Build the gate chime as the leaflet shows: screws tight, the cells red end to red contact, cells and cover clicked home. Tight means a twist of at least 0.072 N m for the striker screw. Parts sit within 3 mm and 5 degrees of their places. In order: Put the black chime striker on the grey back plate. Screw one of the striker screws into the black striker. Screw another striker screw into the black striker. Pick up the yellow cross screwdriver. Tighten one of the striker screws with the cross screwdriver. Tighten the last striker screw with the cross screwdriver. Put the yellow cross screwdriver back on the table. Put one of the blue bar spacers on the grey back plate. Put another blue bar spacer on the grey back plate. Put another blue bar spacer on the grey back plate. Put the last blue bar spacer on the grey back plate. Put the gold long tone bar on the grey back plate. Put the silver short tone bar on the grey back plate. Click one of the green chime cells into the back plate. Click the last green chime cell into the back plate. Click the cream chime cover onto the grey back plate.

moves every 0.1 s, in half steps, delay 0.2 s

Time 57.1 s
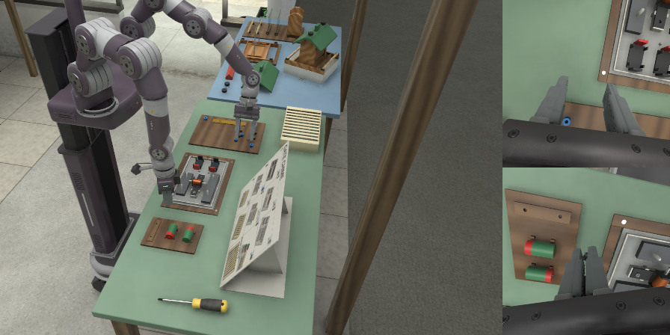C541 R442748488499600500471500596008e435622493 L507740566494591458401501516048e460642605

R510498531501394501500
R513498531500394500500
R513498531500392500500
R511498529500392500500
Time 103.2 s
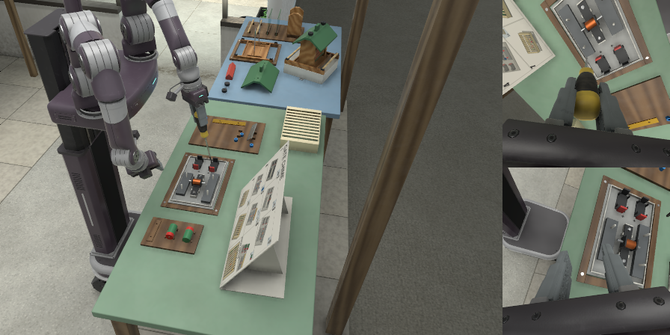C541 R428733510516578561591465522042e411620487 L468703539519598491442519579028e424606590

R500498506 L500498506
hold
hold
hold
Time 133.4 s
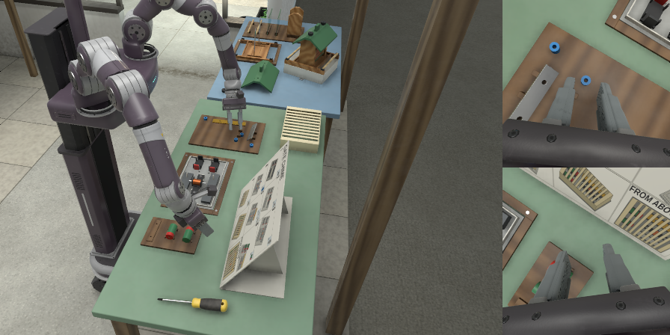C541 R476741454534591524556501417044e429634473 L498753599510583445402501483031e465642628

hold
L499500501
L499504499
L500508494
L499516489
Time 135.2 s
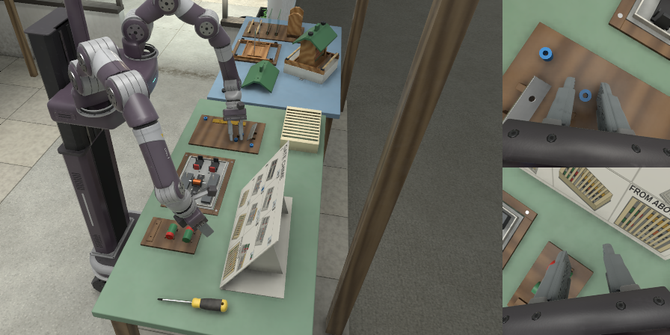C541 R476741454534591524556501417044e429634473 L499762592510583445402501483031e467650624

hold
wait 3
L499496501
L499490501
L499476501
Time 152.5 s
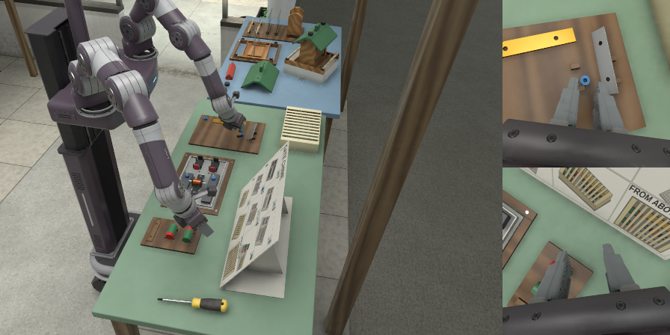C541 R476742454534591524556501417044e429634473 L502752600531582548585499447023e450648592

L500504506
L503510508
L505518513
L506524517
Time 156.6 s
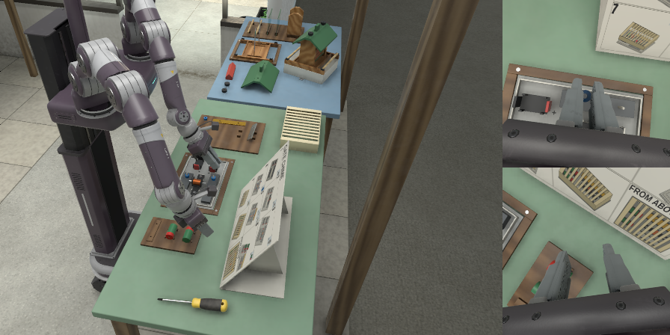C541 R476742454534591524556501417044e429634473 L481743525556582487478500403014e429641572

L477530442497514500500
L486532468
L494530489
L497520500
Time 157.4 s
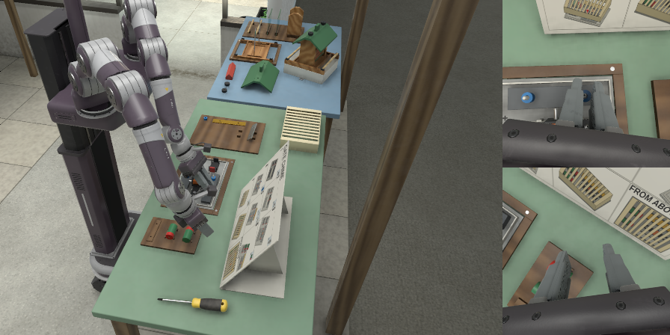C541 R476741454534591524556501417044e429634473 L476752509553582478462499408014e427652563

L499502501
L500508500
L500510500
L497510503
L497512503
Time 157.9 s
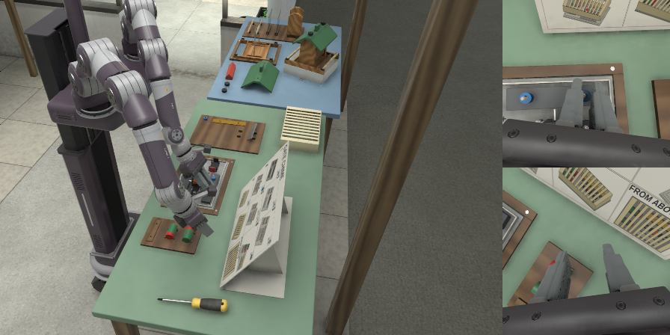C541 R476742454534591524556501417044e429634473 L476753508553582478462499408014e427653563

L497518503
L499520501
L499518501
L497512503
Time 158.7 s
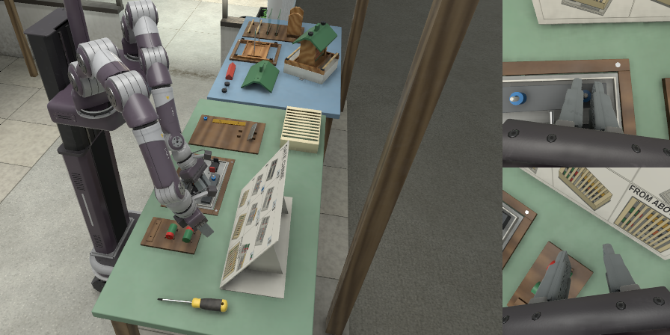C541 R476742454534591524556501417044e429634473 L476759508553582478462499407014e428659562

hold
L499498501500500500500
hold
hold
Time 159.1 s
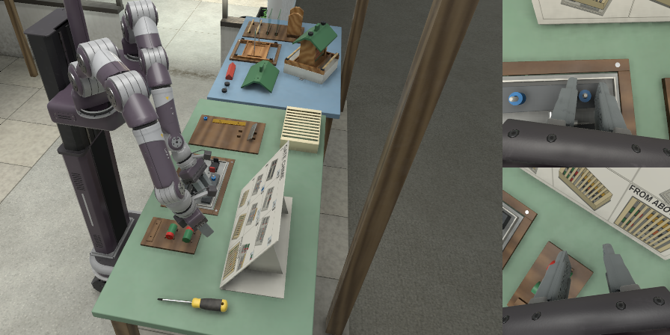C541 R476742454534591524556501417044e429634473 L476759508553582478462499408026e427659563

hold
L497494503500500500506
L497488503
L497474503
L499460507
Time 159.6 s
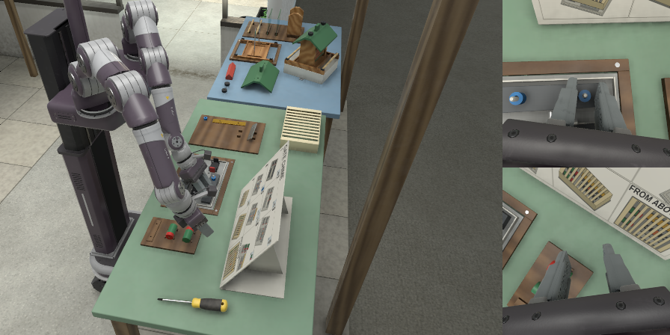C541 R476742454534591524556501417044e429634473 L476759508553582478462499408032e427659563

L497442521500496500500
L494432543499492501500
L488434567500484503500
L486444590500478506500
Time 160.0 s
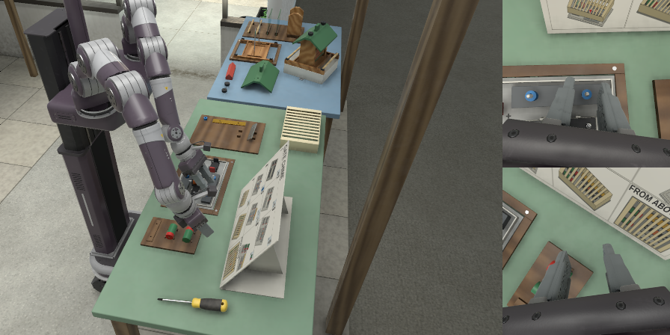C541 R476742454534591524556501417044e429634473 L475749511553582478463499407032e427651564

L484452607502468507500
L482456618502460507500
L481460623502454507500
L481464626502452507500
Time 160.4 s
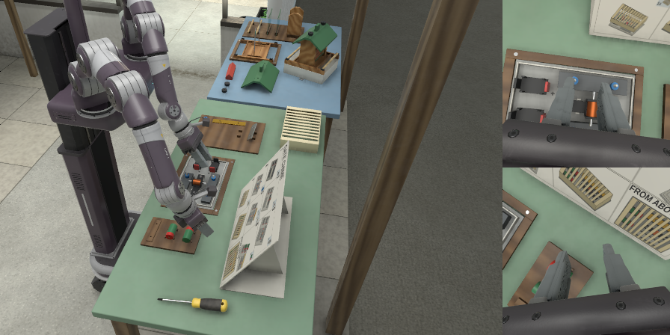C541 R476741454534591524556501417044e429634473 L472738530553584487481497402032e424636574

L479468630503450506500
L478472631503448506500
L478476631503444506500
L481480631503442503500
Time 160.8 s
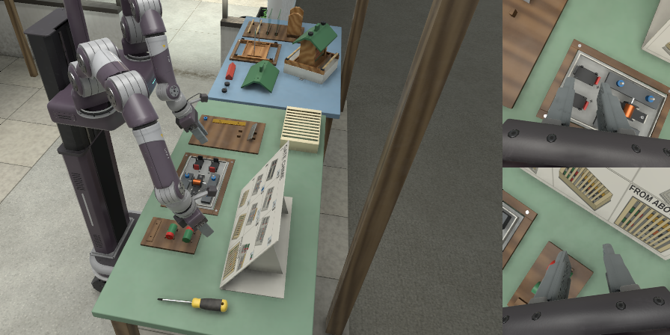C541 R476742454534591524556501417044e429634473 L468730556550587505515497401032e421624585

L481486634504440501500
L481494634506436500500
L481508631506432500500
L482522630506432497500
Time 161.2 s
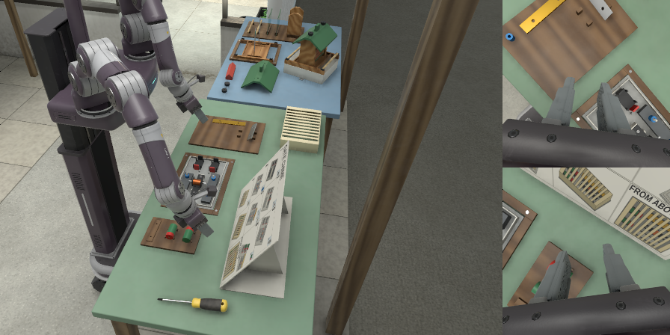C541 R476742454534591524556501417044e429634473 L465727583542588524554498416032e420617595

L486540622507434495500
L489554614506436497500
L493562597506446497500
L497564575504458498500
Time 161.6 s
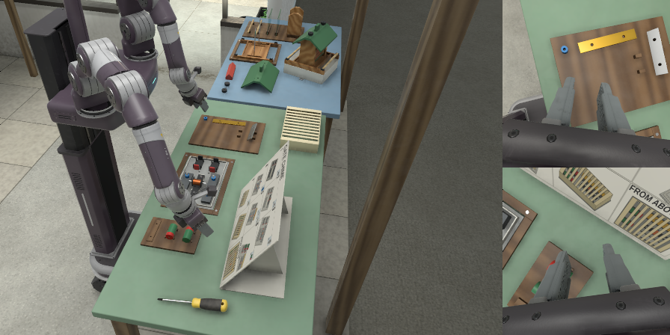C541 R476741454534591524556501417044e429634473 L462734609526586544587499450032e425619600

L497560557504472498500
L498550544501480499500
L499538531501486499500
L500530521501490499500
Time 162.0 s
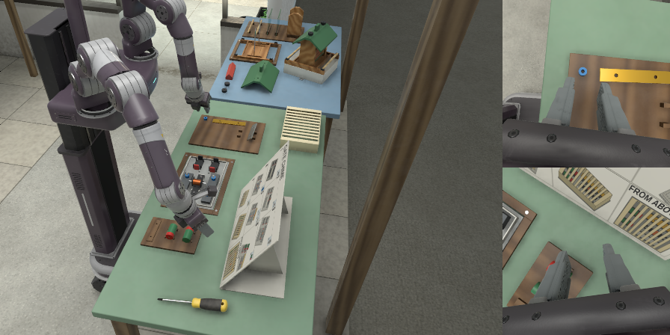C541 R476742454534591524556501417044e429634473 L462747624513585552597500476032e438630602

L499518513500494497500
L500508508499496499500
L499502504
hold
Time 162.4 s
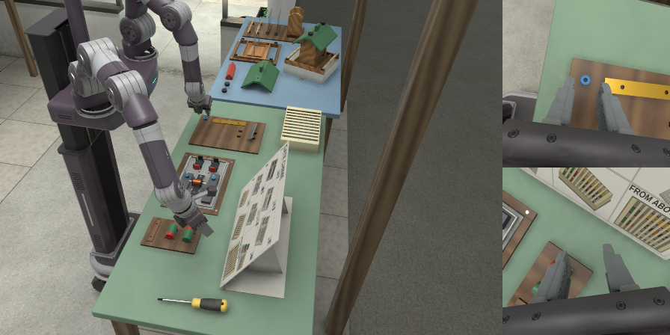C541 R476742454534591524556501417044e429634473 L462752627511584552598499482032e442636603

hold
hold
L500504506e517504496
L500510508
L501520514
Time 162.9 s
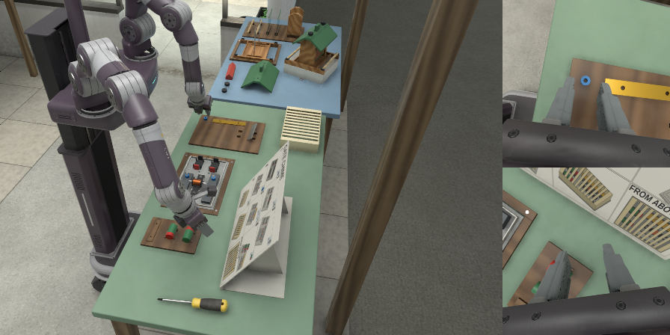C541 R476742454534591524556501417044e429634473 L462753628510585552599499483032e442636603

L501526517e523524505
L499528518
Re501500499 L502526518e522524506
Re503500497 L502522515e517520508
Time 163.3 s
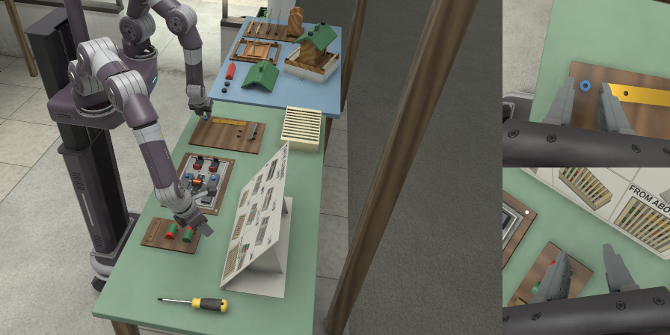C541 R476741454534591524556501417044e430634473 L463757630510585552599499483032e447640604

Re503498497 L499516513e514516505
L500510508e511510502
L499506504
hold
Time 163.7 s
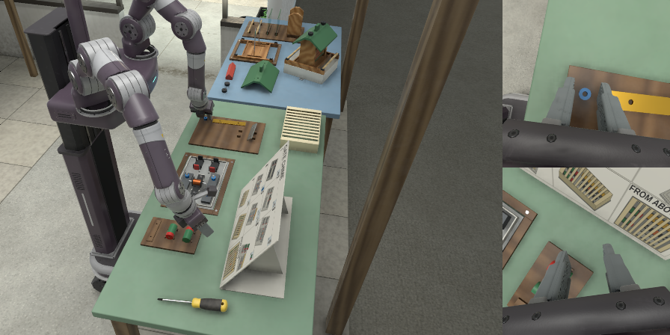C541 R476742454534591524556501417044e430633473 L463762633510585552599499483032e450644605

hold
hold
L499498504500500500478
hold
hold
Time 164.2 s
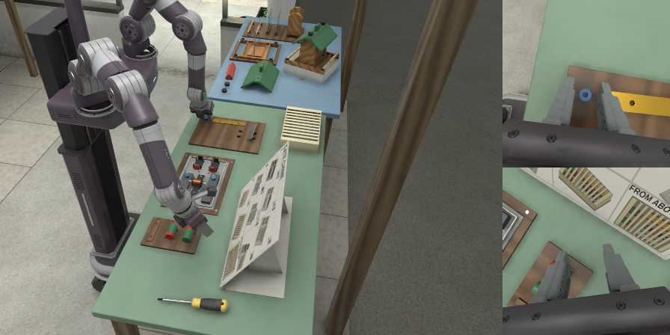C541 R476742454534591524556501417044e430633473 L464763633510585552599499483032e451645605

L499500501
hold
L499500501500500500495
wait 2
L499496501
L499490501e506490500
Re500500500 L499476501e510474498
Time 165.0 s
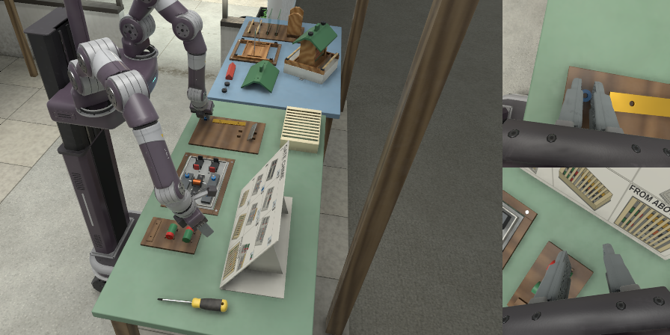C541 R476742454534591524556501417044e430633473 L464762634510584553599499483015e451645605

L497460497
L497444476498502496500
L495436446497500492500
L490446416495484485500
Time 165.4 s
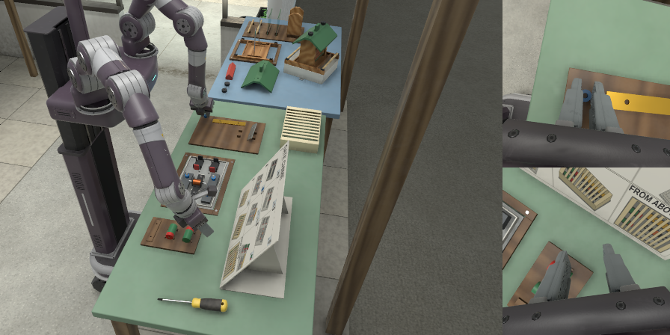C541 R476741454534591524556501417044e430633473 L464758633510585552598499483015e452640604

L489462393490462478500
L486478382483436474500
L484486380477418474500
L482492383476408479500
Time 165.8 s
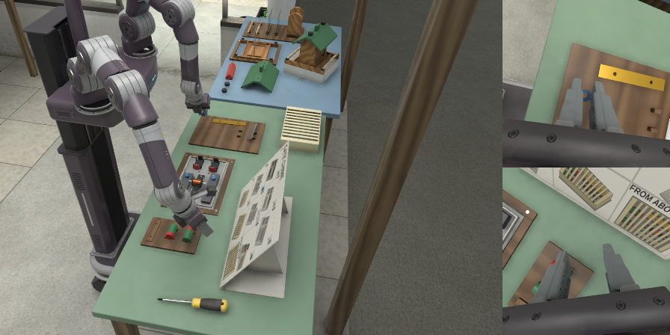C541 R475741454534591524556501417044e430633473 L462746616514585551599487495015e445629593

L480494388475404483500
L481496393477402487500
L482496398477402490500
L481498399477404495500
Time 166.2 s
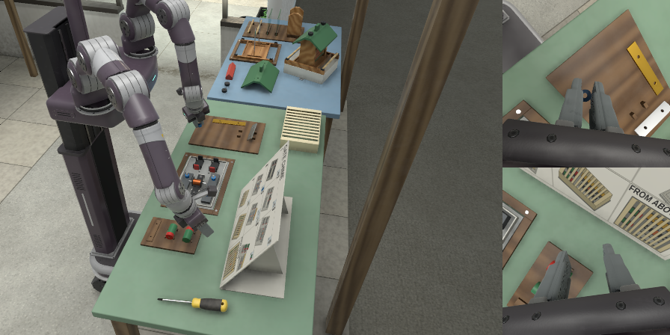C541 R476742454534591524556501417044e430633473 L458744591500591541578475557015e443626582

L484498399477404498500
L485498400477406501500
L485498400476406505500
L488498397475408507500
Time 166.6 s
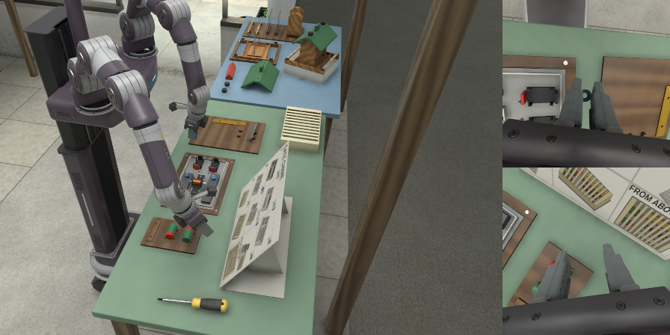C541 R476742454534591524556501417044e430633473 L455744570482596520521484596015e444625579

L488500397474410511500
L489500396472412516500
L489500393473416521500
L490502391474430523500
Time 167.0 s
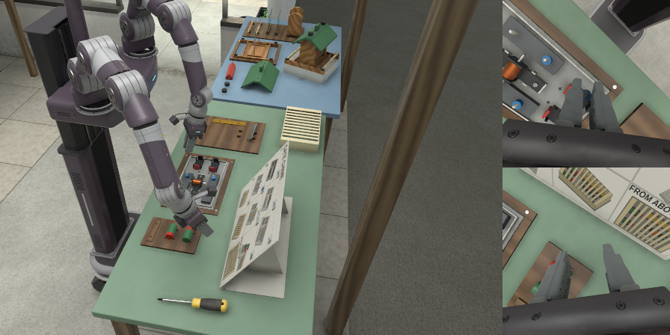C541 R476742454534591524556501417044e430633473 L452744548474596489457499590015e445627578

L491508394477446520500
L491516408482466514500
L491526430489482509500
L494530459
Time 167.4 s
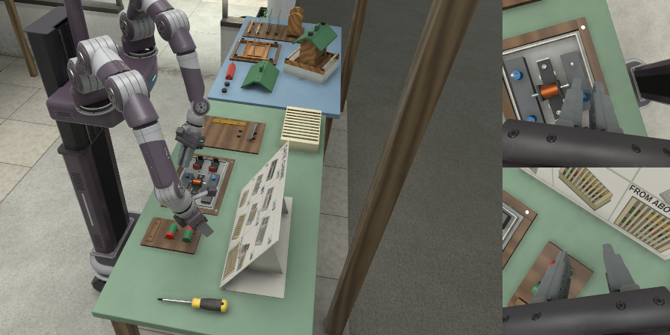C541 R476741454534591524556501417044e430633473 L450745525473588460418501558015e443634575

L496530486
L499520499
L497510503
hold
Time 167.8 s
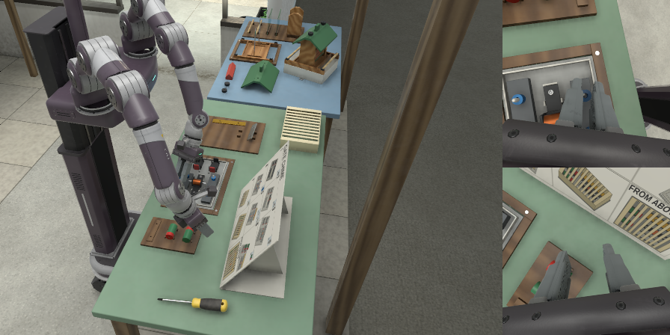C541 R476742454534591524556501417044e430633473 L449751515472584454414500551015e443643571

L499500501
hold
hold
L499502501499500499500
L500508500
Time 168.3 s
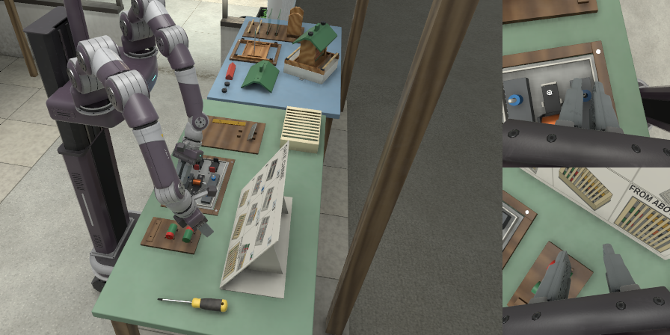C541 R476742454534591524556501417044e430633473 L449752515473584454414500551015e443644570

L500510500
L499510501
L499512501
L497518503
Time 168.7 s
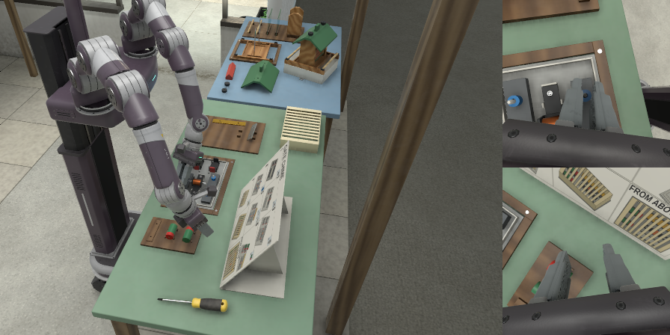C541 R476741454534591524556501417044e430633473 L449754515473584453414501551015e443646570

L497520503
L497518503
L499512501
L497506503
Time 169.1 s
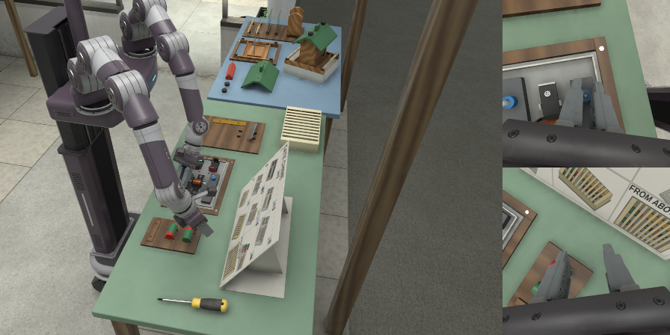C541 R476742454534591524556501417044e430633473 L449758515473584454414501551015e443650570

hold
hold
hold
L500500503500500500511
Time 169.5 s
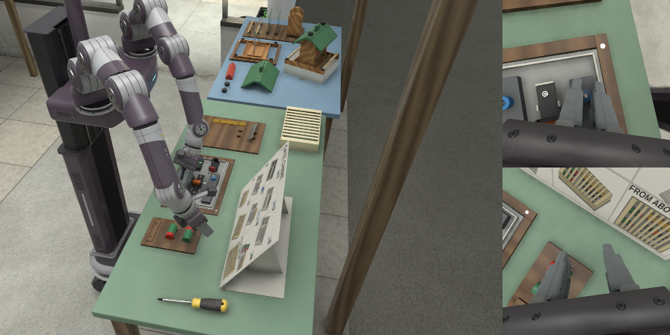C541 R476742454534591524556501417044e430633473 L449760515473584453414501551015e443651570

hold
hold
hold
hold
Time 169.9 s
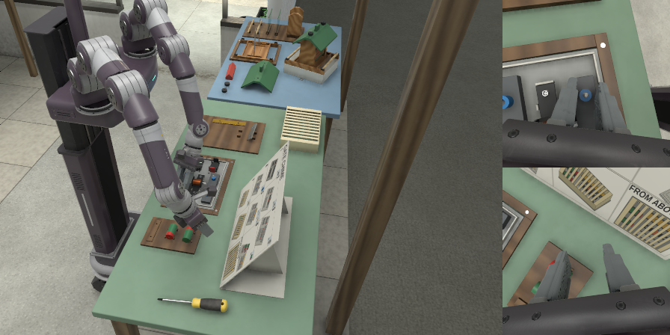C541 R476742454534591524556501417044e430633473 L449760515473584454414501551026e443652570

hold
L499494501500500500516
L499488501
L499474501
L499460507
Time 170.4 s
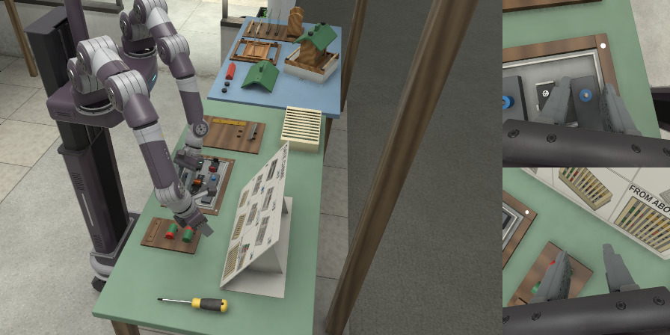C541 R476742454534591524556501417044e430633473 L449759515473584454414501551042e443651570

L504446528499492501500
L511440556497484503500
L518450587496472504500
L525466606495460509500e494466587
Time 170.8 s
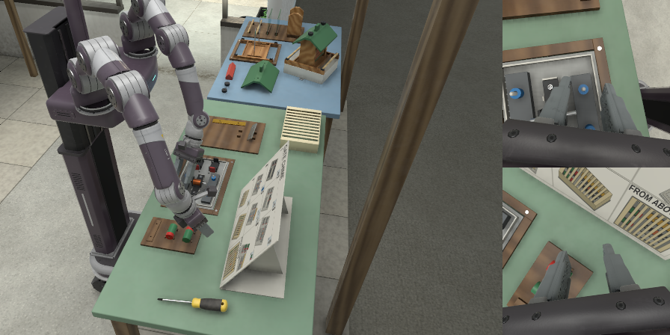C541 R476742454534591524556501417044e430633473 L450750518475584452412500547042e443644572

L528478615493450510500
L530484616492442509500
L531488617492438509500
L533492619493436507500
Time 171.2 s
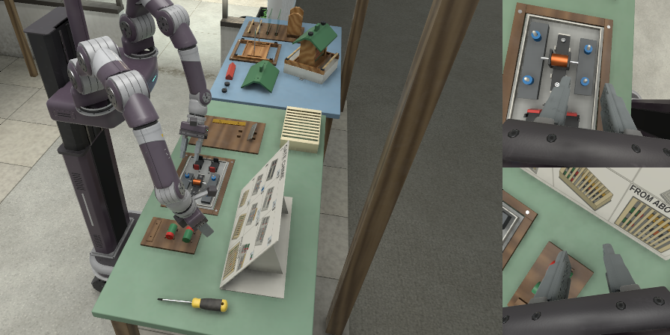C541 R476741454534591524556501417044e430633473 L456743540487580442402497518042e442635589

L536494619496434504500
L537496620499430501500
L537498623501428499500
L539500627504426498500
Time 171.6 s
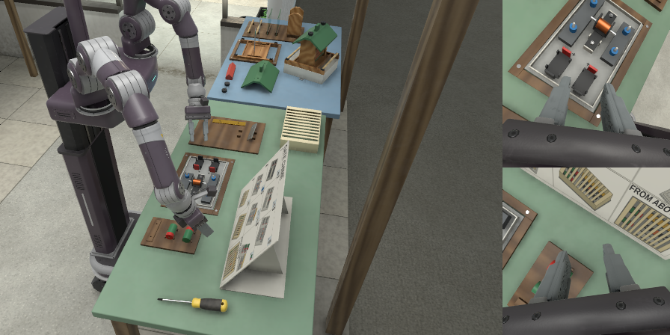C541 R476742454534591524556501417044e430634473 L464742565512577437404492472042e441631606

L539502630507426501500
L539504630509426502500
L539508630511426502500
L539510630514428502500
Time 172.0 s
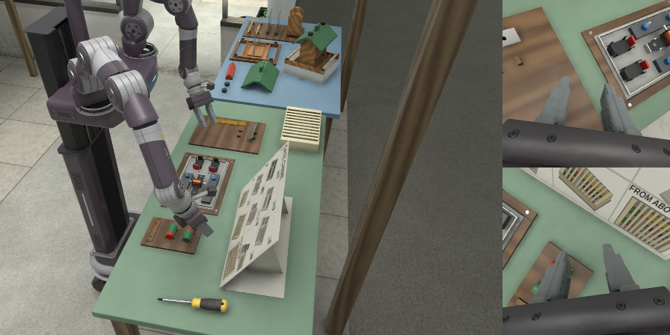C541 R476741454534591524556501417044e430634473 L472742592542578453432493427042e443628618

L537514623513438504500
L537520609510450504500
L537528585507464504500
L535534559506476503500
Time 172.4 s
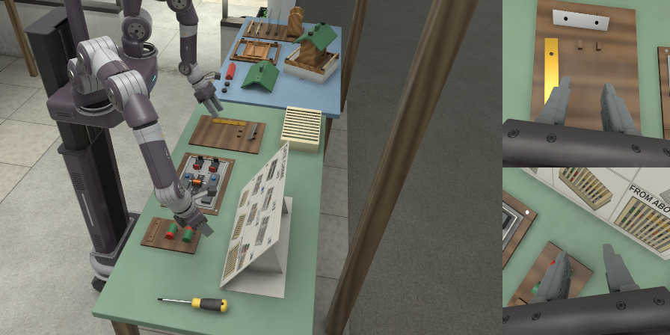C541 R476741454534591524556501417044e430634473 L480744617555582482472498404042e442628626

L530532533
L520526513
L511516502501498499500
L504508501
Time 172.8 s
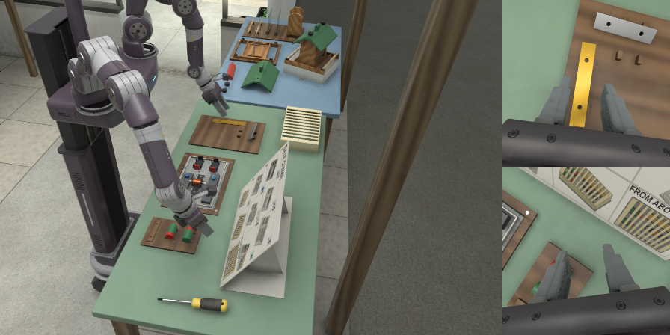C541 R476741454534591524556501417044e430634473 L488751628555583492486500401042e446634630

hold
L499500501
L499500501
hold
hold
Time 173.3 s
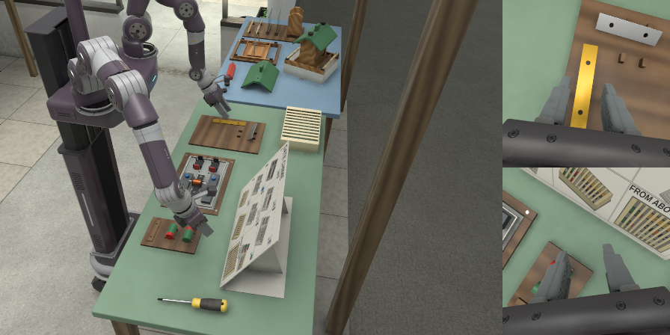C541 R476741454534591524556501417044e430633473 L489753628556583493487500401042e447637630

hold
L501504501
L506510500e514510499
L511518499e528516501
Re501500499 L514524499e530522503
Re503500497 L515526498e527526500
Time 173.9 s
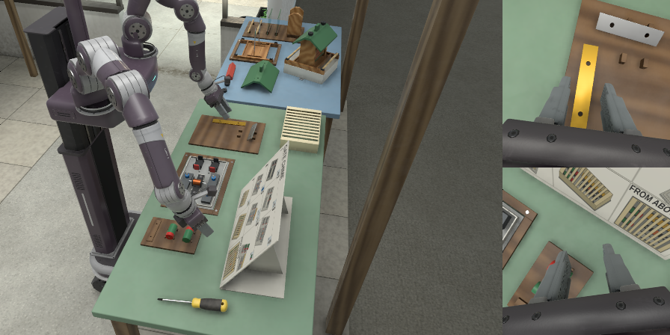C541 R476741454534591524556501417044e430633473 L490754627556583493487501401042e448638630

L515526498
L511522499
L508516500
L504508501
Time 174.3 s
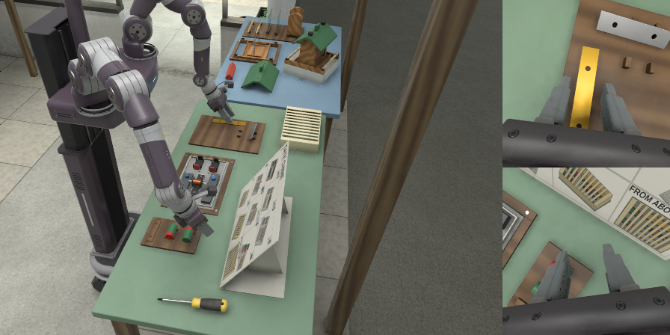C541 R476742454534591524556501417044e430633473 L493760627556583493487500401042e454644630

L503504503
hold
hold
L500500500500500500475
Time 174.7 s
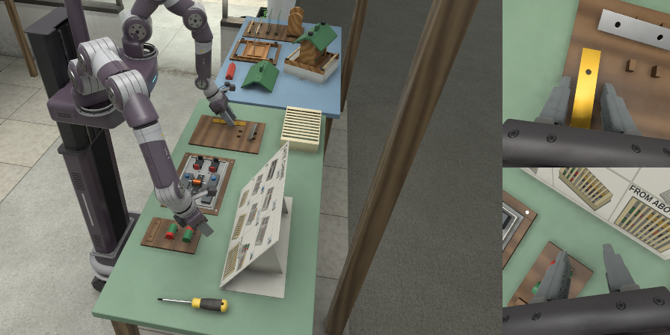C541 R476741454534591524556501417044e430633472 L495763627556583493487500401042e455646630

hold
hold
hold
hold
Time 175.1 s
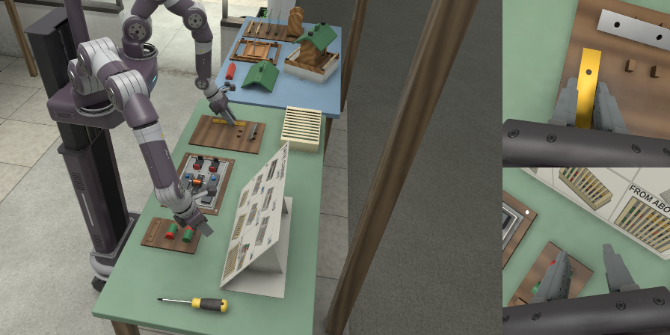C541 R476741454534591524556501417044e430633472 L495763626556583493487500401025e455646630

L500500503500500500491
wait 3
L499496501
L499490501
L499478501
L497464497
L495444479500504500500
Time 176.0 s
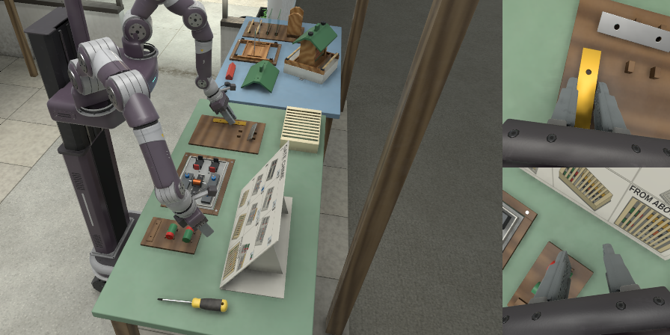C541 R476742454534591524556501417044e430633472 L495761627556583493487500401025e455645630

L492434455500510500500
L489444423499524499500
L485460395499536499500
L483474382499548501500
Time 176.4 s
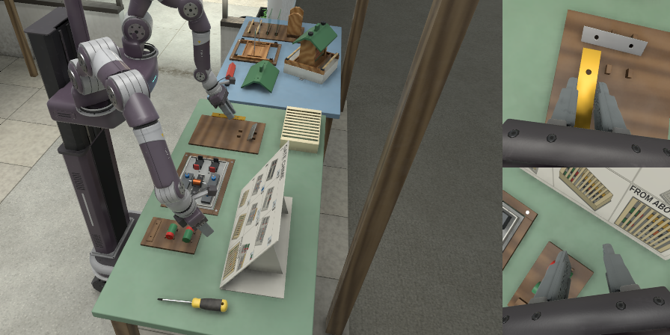C541 R476741454534591524556501417044e430633472 L494750620555583490482501402025e452635626

L480482379499556501500
L480486379497560500500
L477488379497562500500
L477490379497562500500
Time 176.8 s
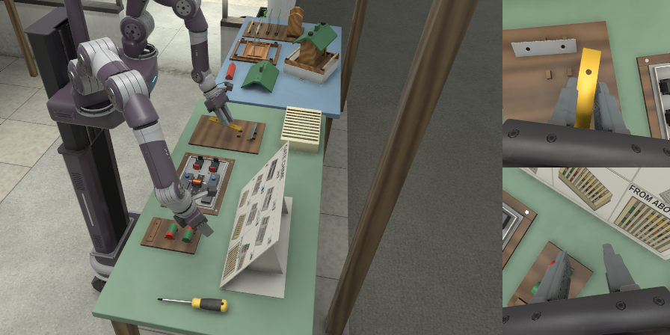C541 R476742454534591524556501417044e430633473 L490745595548583472449501414025e450629615

L476492381497560500500
L476494381499560501500
L474494379499560501500
L474496382497562500500
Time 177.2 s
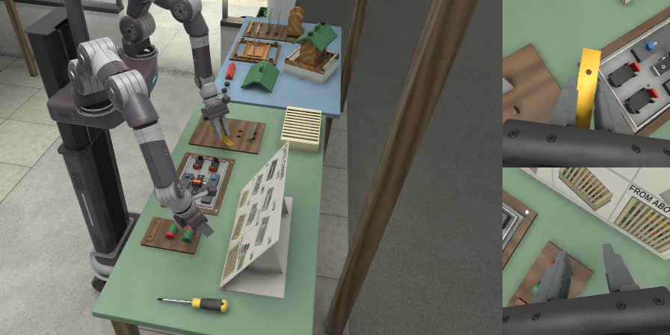C541 R476742454534591524556501417044e430633473 L486743569532583454417501444025e451628603

L473498384497562500500
L475500385497560500500
L476502386497556500500
L479506395499546501500
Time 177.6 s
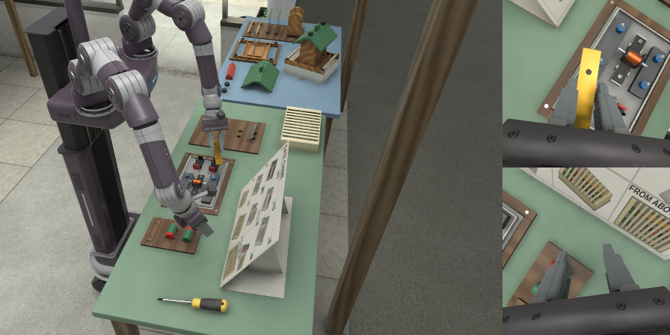C541 R476742454534591524556501417044e430633473 L480743543509583445401500485025e455630590

L480512406499534501500
L485520424499520499500
L489528444499510499500
L493530469
